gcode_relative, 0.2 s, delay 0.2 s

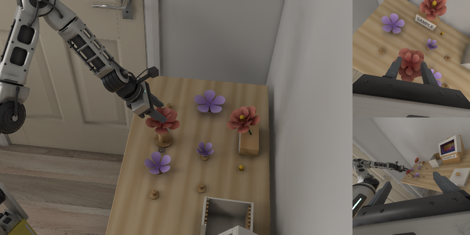R 310 -53 298, 21 98 -7, 88 -22 -43, 110. L 275 588 146, 42 43 -80, 72 -70 0, 50. Base. Camera 834 -147 1221, -36 53 -77, 82 57 1

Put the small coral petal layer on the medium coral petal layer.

T2 G91 G1 X0.2 Y-0.2 Z-6.8 A0.0 B0.0 C-0.3 S50.1
